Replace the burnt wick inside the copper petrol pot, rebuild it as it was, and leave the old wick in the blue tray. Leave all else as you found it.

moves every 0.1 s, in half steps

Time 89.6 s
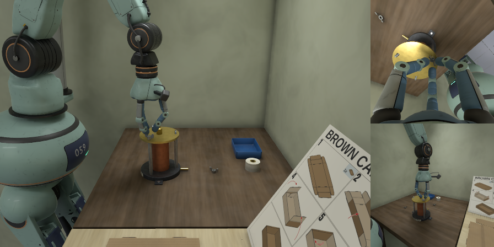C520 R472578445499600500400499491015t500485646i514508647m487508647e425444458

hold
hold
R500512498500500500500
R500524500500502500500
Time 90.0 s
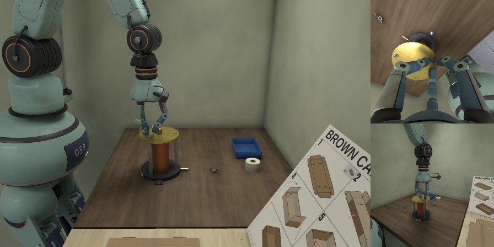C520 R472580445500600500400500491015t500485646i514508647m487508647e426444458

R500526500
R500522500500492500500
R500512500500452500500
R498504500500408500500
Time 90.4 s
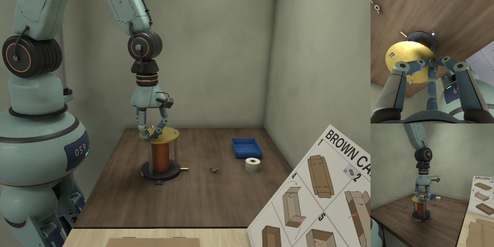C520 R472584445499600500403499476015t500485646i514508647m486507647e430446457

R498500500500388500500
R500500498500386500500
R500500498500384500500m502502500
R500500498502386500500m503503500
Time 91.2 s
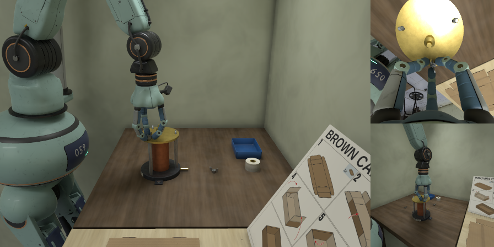C520 R472584445500600500548500412016t500485646i514508647m485507647e429446457

R502500498500384500500
R502500498500384500500
R502500500500386500500
R502500500500384500500
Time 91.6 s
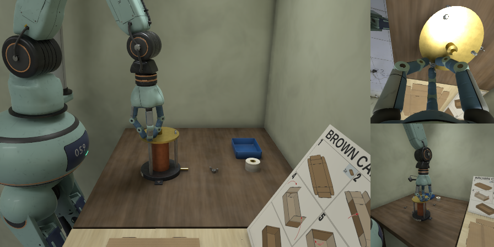C520 R472584445500600500598500480015t500485646i514508647m486508647e429446457

R502500500500384500500
R502500502502384500500
R502500502502384500500m504502499
R502502500500384500500
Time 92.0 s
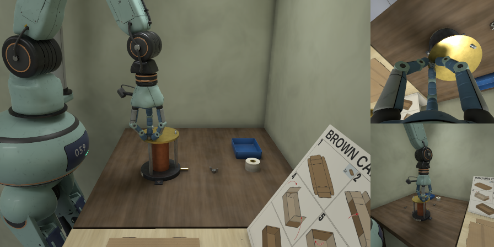C520 R472584445500600500578500563015t500485646i514508647m486508646e429446457

R500502502500386500500
R500500502500384500500m504502500
R500500502500384500500
R498500502500384500500
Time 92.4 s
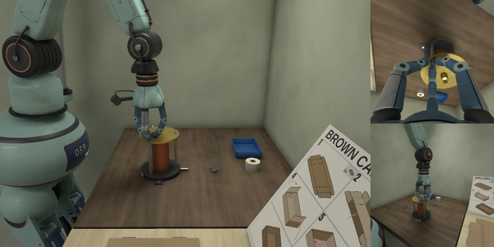C520 R472584445500600500502500600015t500485646i514508647m488508647e430446457

R498500502500386500500
R498500502500386500500m502503500
R498500502500386500500
R498500500500390500500
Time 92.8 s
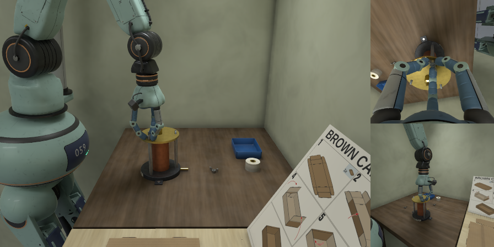C520 R472584445500600500425500567015t500485646i514508647m488509647e429446457

R498500500500434500500
R498500500500476500500m501501499
Rm500501499
hold
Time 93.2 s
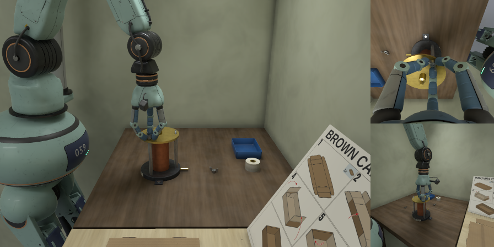C520 R472584445500600500413500550015t500485646i514508647m488509646e429446457

Rt500503500i497499499m499500500
Rt500503499i495498498m503497499
Ri495497498
R498494500t500503499m505497499
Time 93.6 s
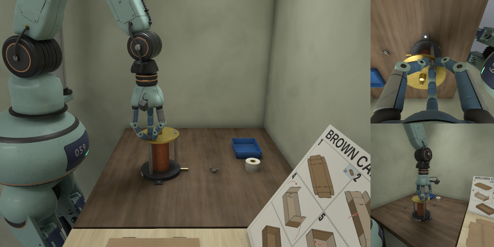C520 R472584445500600500414500550012t500486646i512507646m488507646e429446457

R500486500t500503499
R500480500
R500478498i496497498m503499498
R509466487500506500500
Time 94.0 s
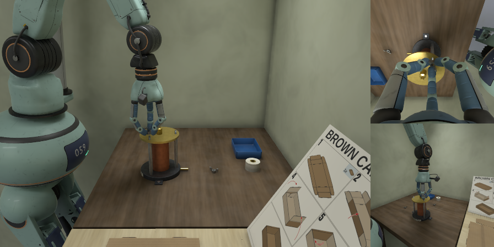C520 R472579445500600500414500551011t500486646i512507647m489506646e426444458

R520450472500514500500
R543458445500528500500
R561482421500544500500
R569516411500562502500
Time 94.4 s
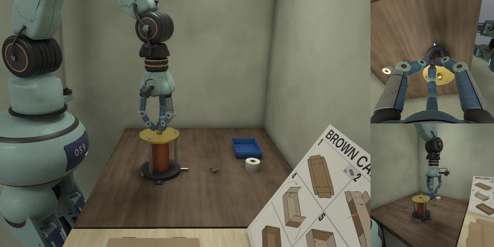C520 R480572433500600500426500567011t500486646i512507647m489506645e426445454

R563548415500576502500
R549580434498584500500
R536604453498584498500
R522614472498572498500
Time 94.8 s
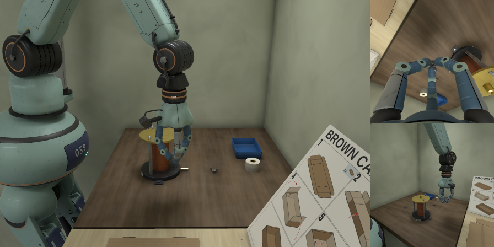C520 R491588418499600501477499597011t500486646i512507647m489506645e443458443

R511620483498560500500
R505600492498542500500
R502576498498526498500
R500540502498512498500
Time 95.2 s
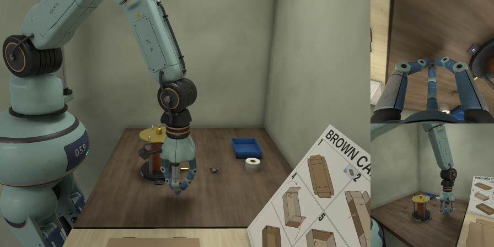C520 R493610416499600500512500599011t500486646i512507647m489506645e454472437

R498514502
hold
hold
R500516500
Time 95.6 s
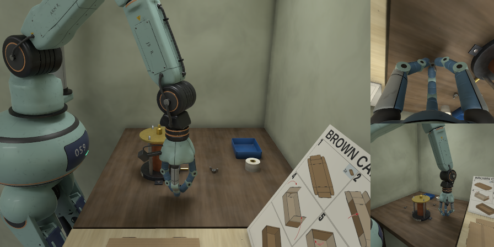C520 R493611416500600500513500599011t500486646i512507647m489506645e455473436

R500532498
R500528498
R500518498
R500508500
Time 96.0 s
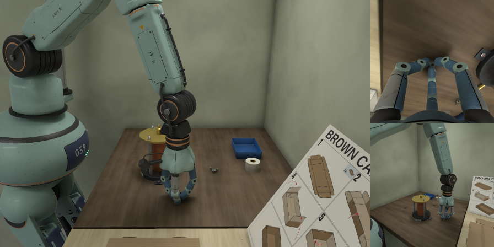C520 R493617415500600500512500599011t500487646i512507646m489506645e458477435

hold
hold
Rt500501499i498499499m501500499
Rt500500501i500500501m501500500
Rt500498500i502501500m498501500
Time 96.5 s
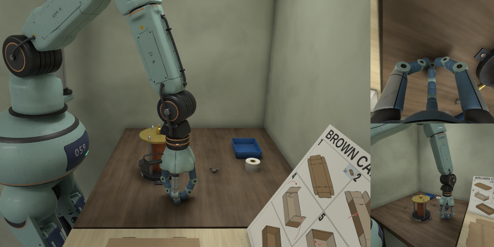C520 R493617415500600500512500599011t500486646i512507646m488505645e458477435

Rt500496500i504502500m496502500
Rt500492500i507504500m493505500
Rt500491500i508505500m493505501
Rt500492500i507504500m496504501
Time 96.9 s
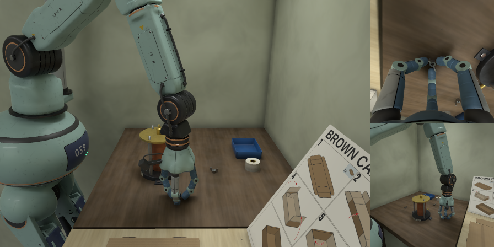C520 R493617416500600500512500599023t500480646i517510646m483509646e458477435

Rt500494501i505503501
R500490500
R500470500t500506498i492495497m509496497
R500438500500502500500t500519491i477487487m522487487
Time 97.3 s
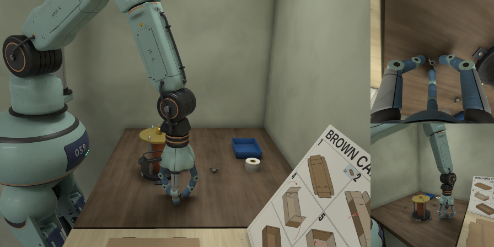C520 R493615416500600500512500599031t500475647i521512647m482511646e457475436

R500406502500504500500t500528484i467481476m531482476
R497388508500508500500t500495503i506504504m491505504
R495376514500514500500
R490378527502518500500
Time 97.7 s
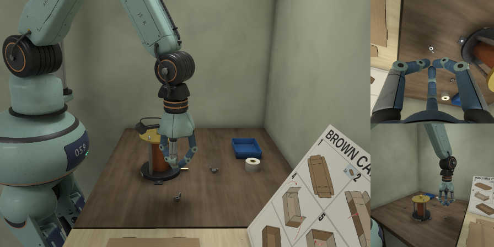C520 R492590417500600499519501598014t500483645i512507644m488506644e444459442

R484384545502524502500
R477408566500528502500
R467444590500530502500
R459474607502526500500
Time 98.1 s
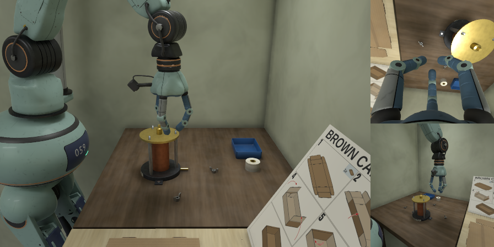C520 R487570431500600499538501592027t500478647i518511647m481511647e429447454

R454492617502522500500
R459514605502516502500
R472538578502510502500
R484552545502506500500
